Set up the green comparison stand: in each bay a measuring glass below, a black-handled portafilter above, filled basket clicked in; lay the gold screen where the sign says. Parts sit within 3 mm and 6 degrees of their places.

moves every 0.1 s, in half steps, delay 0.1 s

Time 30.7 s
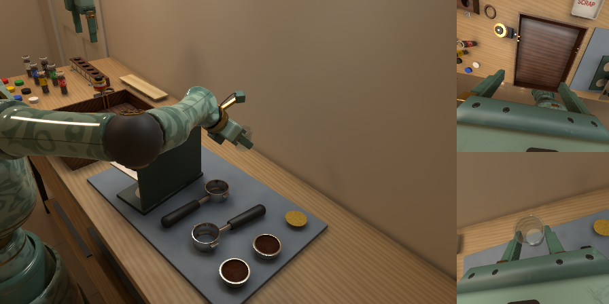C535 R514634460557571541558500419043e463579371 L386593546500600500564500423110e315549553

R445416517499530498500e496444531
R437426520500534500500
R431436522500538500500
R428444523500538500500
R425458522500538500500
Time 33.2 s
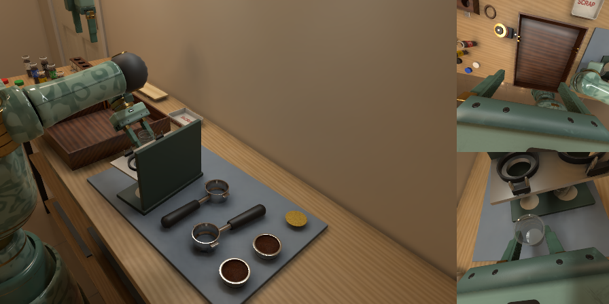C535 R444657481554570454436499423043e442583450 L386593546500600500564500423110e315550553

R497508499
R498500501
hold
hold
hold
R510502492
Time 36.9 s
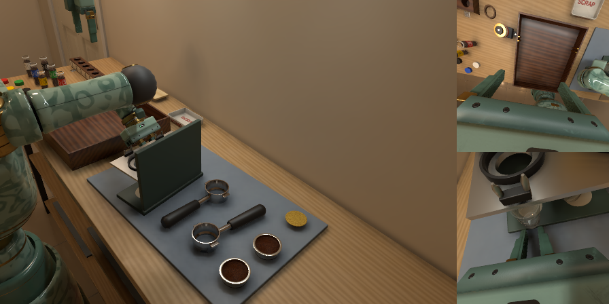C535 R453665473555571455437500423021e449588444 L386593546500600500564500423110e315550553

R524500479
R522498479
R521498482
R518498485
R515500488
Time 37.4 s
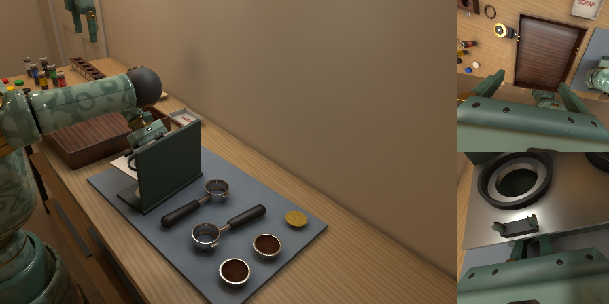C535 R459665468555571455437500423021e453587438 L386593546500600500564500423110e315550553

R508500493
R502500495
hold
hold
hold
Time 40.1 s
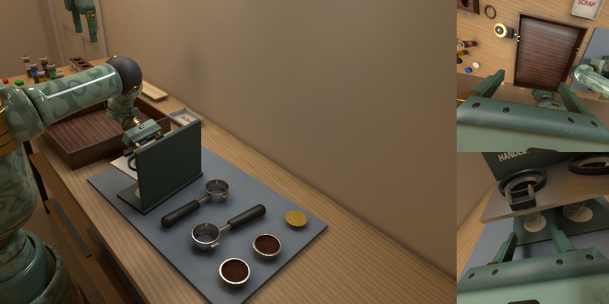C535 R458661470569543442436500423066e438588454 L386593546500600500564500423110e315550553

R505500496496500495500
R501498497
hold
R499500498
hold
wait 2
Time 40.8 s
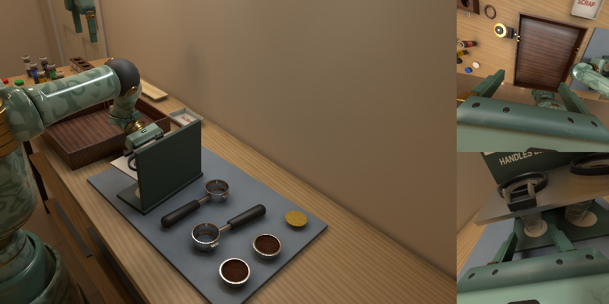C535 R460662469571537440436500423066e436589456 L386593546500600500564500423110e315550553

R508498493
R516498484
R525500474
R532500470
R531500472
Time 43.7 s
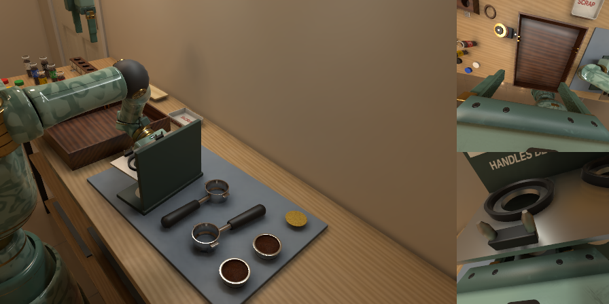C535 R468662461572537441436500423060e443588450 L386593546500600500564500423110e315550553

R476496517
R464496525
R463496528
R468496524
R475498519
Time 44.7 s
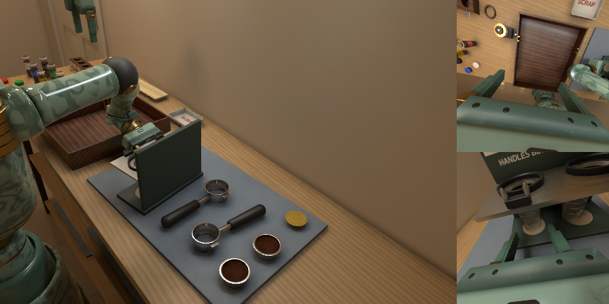C535 R458661469572537441436500423060e435589456 L386593546500600500564500423110e315550553

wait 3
R492498488500500500506
R483498476
R473498459e518496485
R464498445500502500500
R457500437
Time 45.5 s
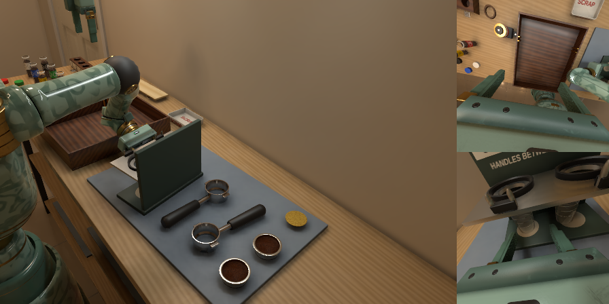C535 R455661464572537441436500423066e437588455 L386593546500600500564500423110e315550553

R457498437e511490490
R465498449e503492497
R474498462500502500500
R484500478
R492500488
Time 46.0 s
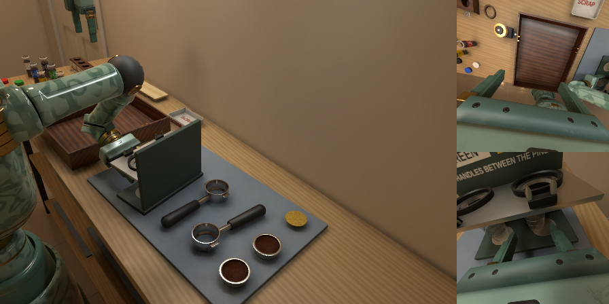C535 R445661450571537441436500423066e440586452 L386593546500600500564500423110e315549553

hold
hold
hold
R508500493
R517500483
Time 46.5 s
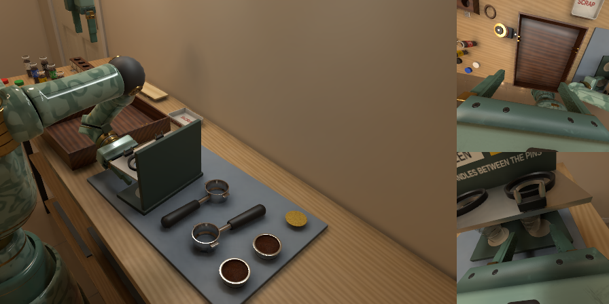C535 R444661449571537440436500423066e440586452 L386593546500600500564500423110e315549553

R529502475
R536504468
R532502472
R524502479
R515500488
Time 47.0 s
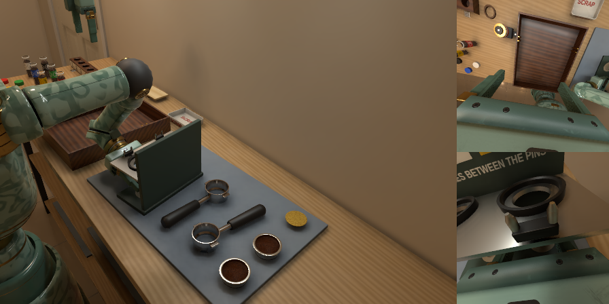C535 R452662442571537440436500423066e445586447 L386593546500600500564500423110e315549553

R506500494
hold
hold
R500498500500500500467
hold
hold
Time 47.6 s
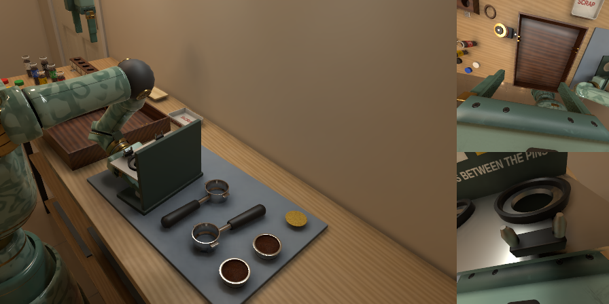C535 R453662441571537440436500424061e447585445 L386593546500600500564500423110e315549553

hold
R497500499
R495498498
R492496494
R487496492
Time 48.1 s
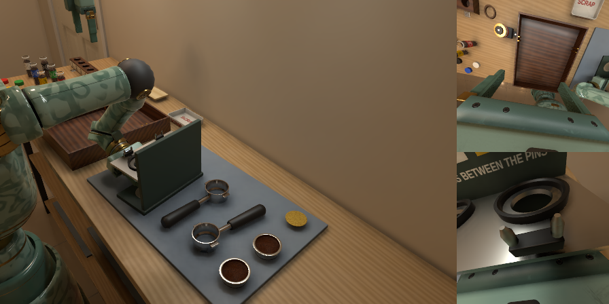C535 R453662441571537440436500423044e447585445 L386593546500600500564500423110e315549553

R484498491
R487500492
R490502495
R494502496
hold
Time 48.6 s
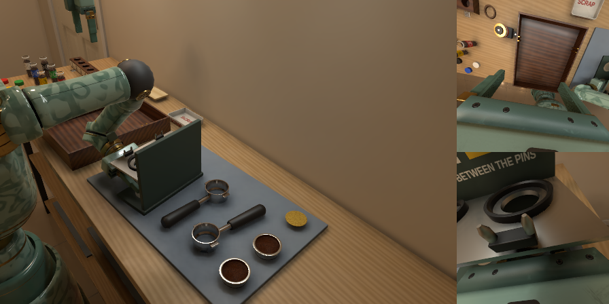C535 R450662439571537440436500424044e446586446 L386593546500600500564500423110e315549553

R499500498
hold
hold
R500500500500500500516
hold
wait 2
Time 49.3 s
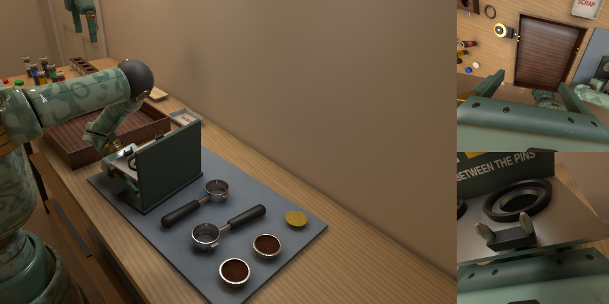C535 R449662439571537440436500424060e446586446 L386593546500600500564500423110e315549553

R491498505
R476498517
R464496525
R461496528
R468496524
R476498517
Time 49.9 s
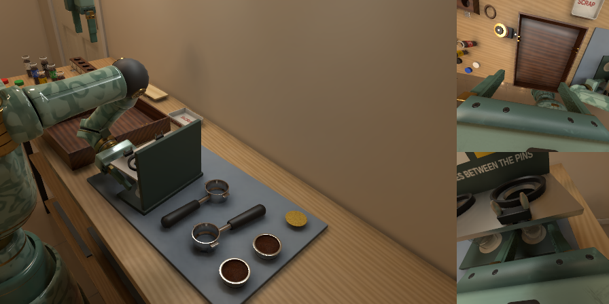C535 R443662444571537440436500424060e442587451 L386593546500600500564500423110e315549553

R485498512
R491498505
R496498501
hold
hold
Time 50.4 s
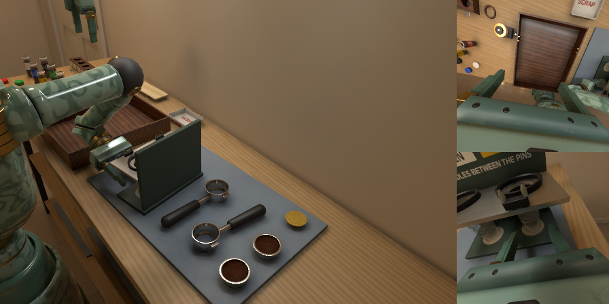C535 R440661447571537440436500424060e439587453 L386593546500600500564500423110e315549553

hold
R491496505504500505512
R484494514510500511500
R471488525517500519500
R463482532522500526500
R459476534523502528500
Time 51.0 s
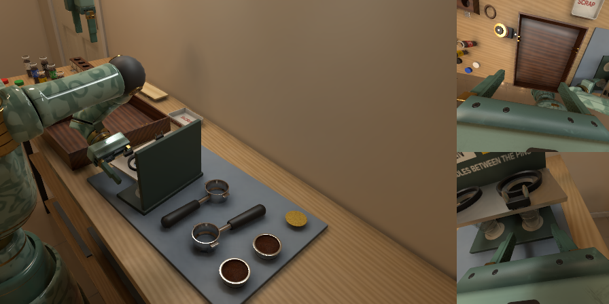C535 R436660450568547443436500423072e441586451 L386593546500600500564500423110e315549553

R462468530522502526480
R476446521517504519500
R492422507511506513500
R506408494507510508500
R517404483504514505500
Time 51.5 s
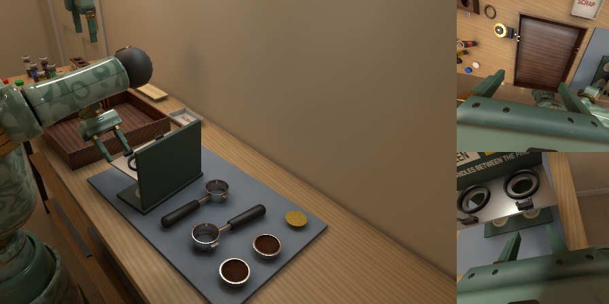C535 R429648457555569452434500425052e447576444 L386593546500600500564500423110e315549553

R529410475504520505500
R536422468506526506500
R542438462509532507500
R546452461512534509500
R549458459512536509500
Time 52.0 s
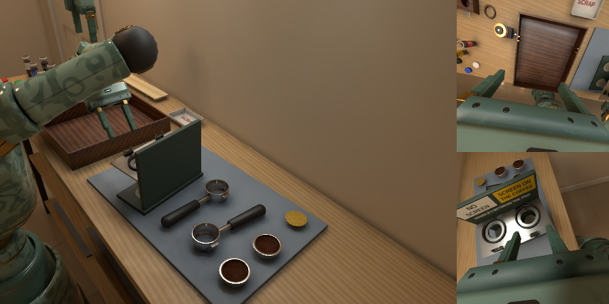C535 R436627450540576448420500439052e454561425 L386593546500600500564500423110e315549553

R549460459513536506500
R549462459515538505500
R547464460514536504500
R548468462514536504500
R549474464514536504500
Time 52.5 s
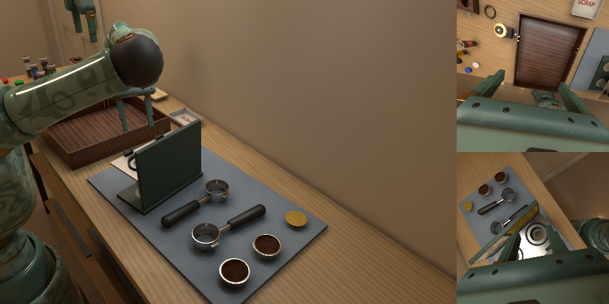C535 R448617440516585449405500469052e460558401 L386593546500600500564500423110e315549553

R551482463513536502500
R551490463515536501500
R549500464515536499500
R551508463516536498500
R551520463516536497500
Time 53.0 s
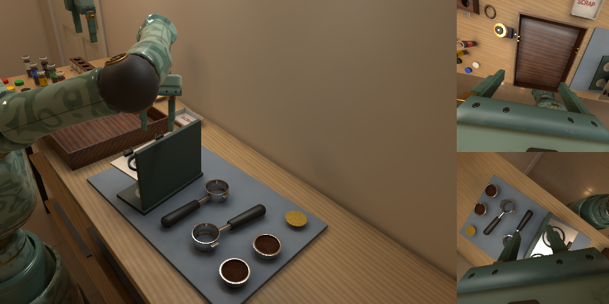C535 R461613430499591459400499502052e461561382 L386593546500600500564500423110e315549553

R551530463516534497500
R551546465515536495500
R551556465515536495500
R553562464514536493500
R553564464514536493500
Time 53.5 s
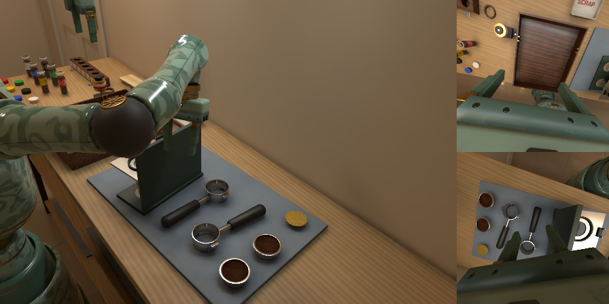C535 R475623421490596475406500535052e460573367 L386593546500600500564500423110e315549553

R553564464514534491500
R553564464514534491500
R553566464515536488500
R553566464512536487500
R553562464512534487500
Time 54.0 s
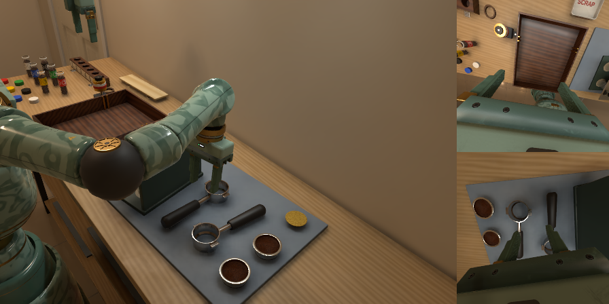C535 R490641412492599491423500564052e457585356 L386593546500600500564500423110e315549553

R552560467511532488500
R538552476507524491500
R523542488506514494500
R509526497503506497500
R502512499
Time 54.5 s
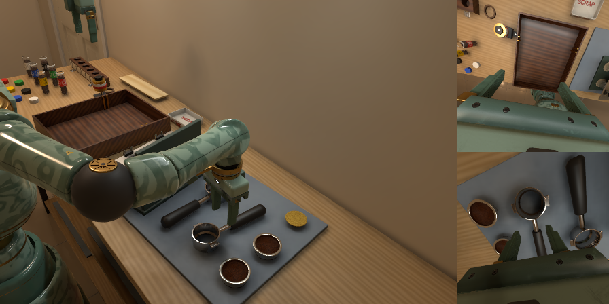C535 R501655404499600500441500581052e455590352 L386593546500600500564500423110e315549553

hold
hold
R498498501
hold
hold
R494510500
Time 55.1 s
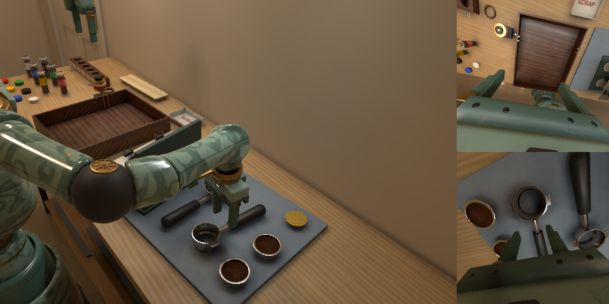C535 R501657404500600500442500581052e455590352 L386593546500600500564500423110e315549553

R488522502500498500500
R488536502
R491546503e497524499
R492544503e498534501
R496532499e498528501
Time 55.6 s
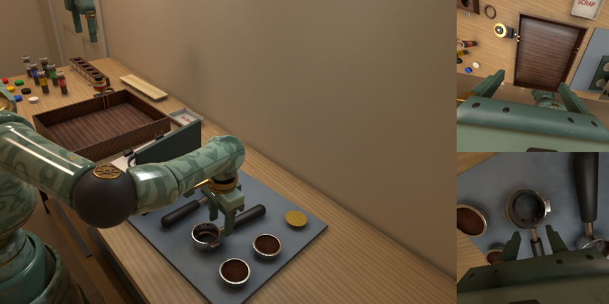C535 R499665405500600500441500581052e455593352 L386593546500600500564500423110e315549553

R499516498e497516499
R499506498
hold
hold
R500500500502500499460
R500500500502500499460
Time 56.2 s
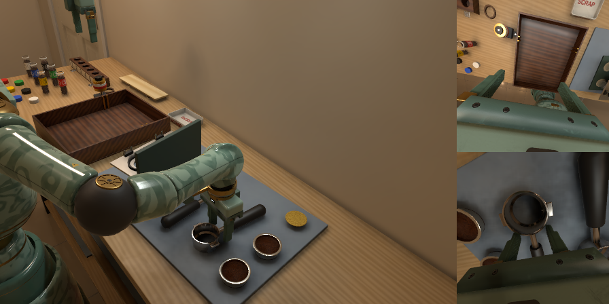C535 R499669405500600500441500581052e454597352 L386593546500600500564500423110e315549553

R498498501500500500460
R498498501500500500481
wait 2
R500496500
R500486500
R500470500
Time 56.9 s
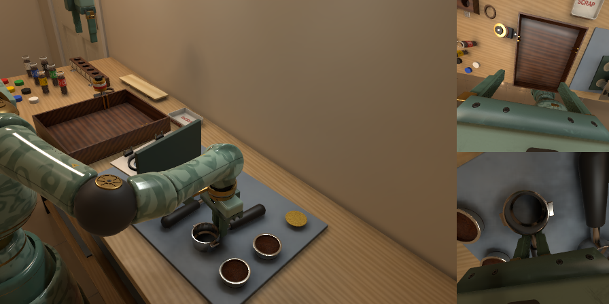C535 R499669405500600500441500581013e454597352 L386593546500600500564500423110e315549553

R500450500
R497434499
R497432499
R500440500
R500460500
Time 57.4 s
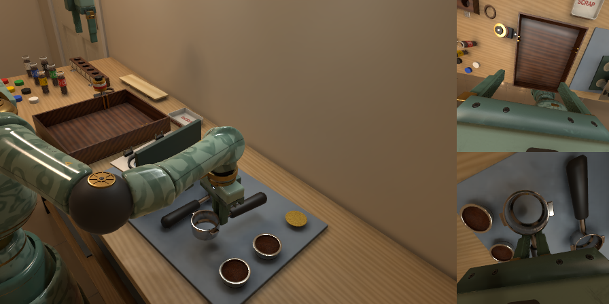C535 R499657405500600500441500581013e454594350 L386593546500600500564500423110e315549553

R500480500
hold
hold
R498496501
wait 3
R494484508500494500500
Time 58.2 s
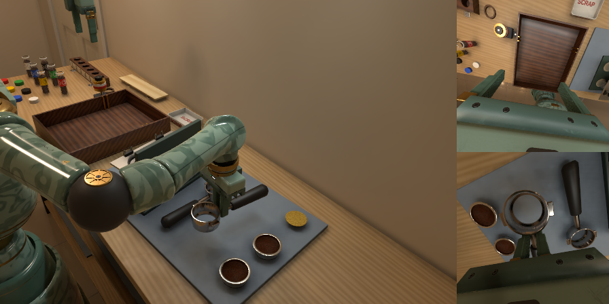C535 R499652405500600500441500581013e454593350 L386593546500600500564500423110e315549553

R487470517500486500500
R477450531499476498500
R470436542499470498500
R464428549500464500500
R464428549500462500500
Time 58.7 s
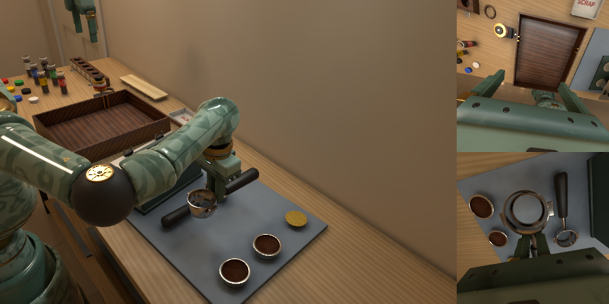C535 R495643411500600500429500570013e455591352 L386593546500600500564500423110e315549553

R465424551502462499500
R467424550502464499500
R467428550500464500500
R467430550500462500500
R467438550500462500500
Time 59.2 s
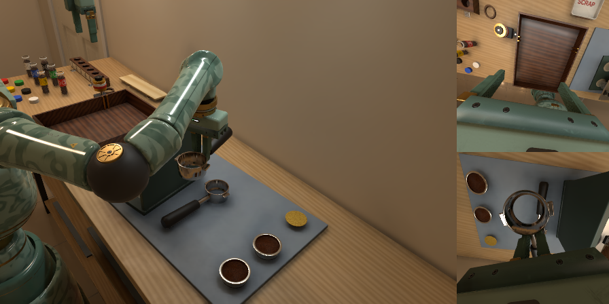C535 R486624424500600500409500542013e459586360 L386593546500600500564500423110e315549553

R466446548500462500500
R468460549500464500500
R468472549502464499500
R467482550502462499500
R466488548500464500500
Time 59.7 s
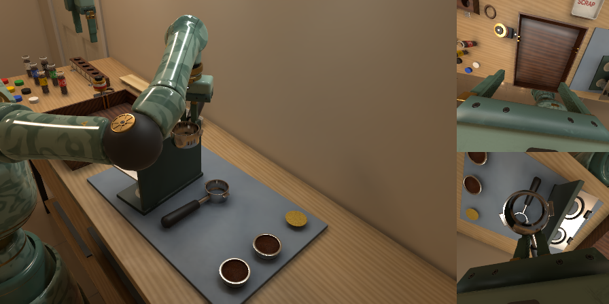C535 R478612437500600500400500508013e463579371 L386593546500600500564500423110e315549553

R466492548500464500500
R466494548502462499500
R464496549503462501500
R464496549501464502500
R464496549500464500500
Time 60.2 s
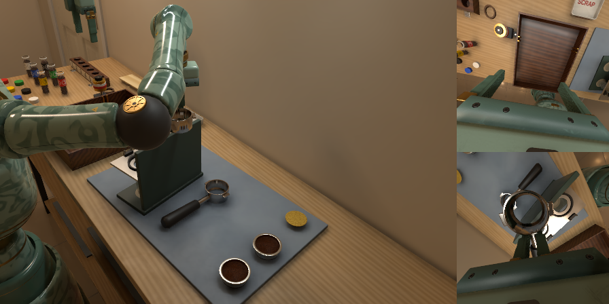C535 R469611450500600500404500473013e465577382 L386593546500600500564500423110e315549553

R464496549502464499500
R464498549502462499500
R465500546500464500500
R465512544500466500500
R468526543503468501500
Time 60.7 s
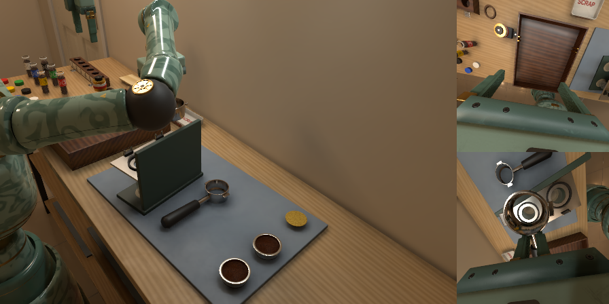C535 R460611463500600499419500442013e466575395 L386593546500600500564500423110e315549553

R474544535503472501500
R481560526500478500500
R492570513500484500500
R503570501502490499500
R508552493
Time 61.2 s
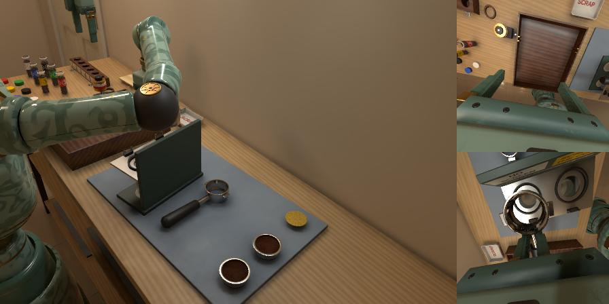C535 R454625472500600499435500424013e466583403 L386593546500600500564500423110e315549553

R509532490501498502500
R506514494
R503504497500500500500
R501498497
hold
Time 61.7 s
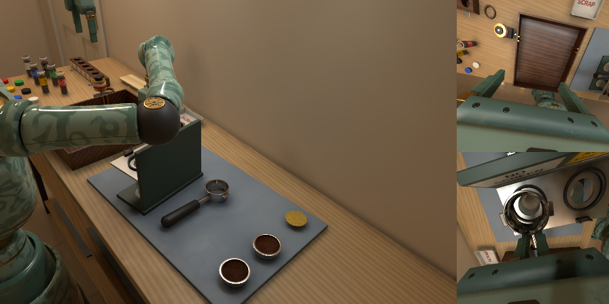C535 R456634471500600500437500423013e466588401 L386593546500600500564500423110e315549553

R497496499
hold
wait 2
R499502498
R501508496
R500516494500498500500
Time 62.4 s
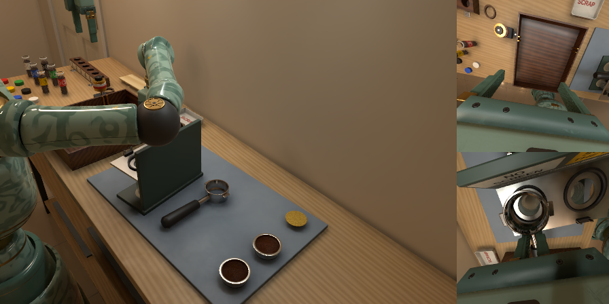C535 R456635470500600500437500423013e466588400 L386593546500600500564500423110e315549553

R500520494
R501522496
R499518498
R497510499
R497502499
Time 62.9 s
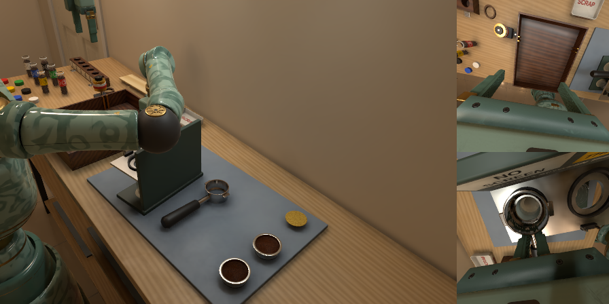C535 R457641469500600500437500422013e467591399 L386593546500600500564500423110e315549553

hold
hold
R500500500500500500517
hold
hold
hold
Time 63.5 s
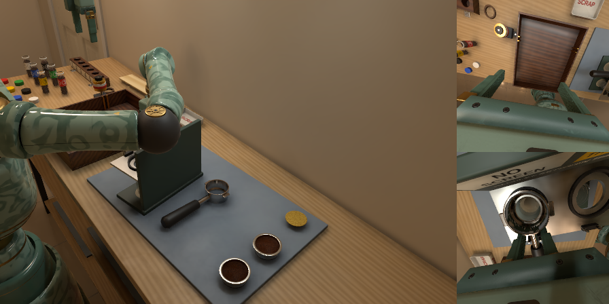C535 R457641469501600500437500422030e467592399 L386593546500600500564500423110e315549553

R497486499
R497460499
R496440499500496500522
R496430501500492500500
R502436493500484500500
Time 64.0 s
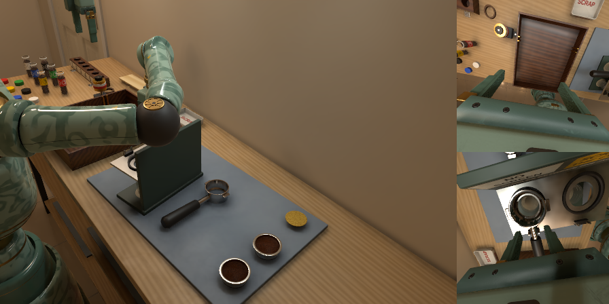C535 R456632470500600500439500421052e467588400 L386593546500600500564500423110e315549553

R516448480500472500500
R529456469499464498500
R532460463499462498500
R532464463498462501500
R532468465498462501500
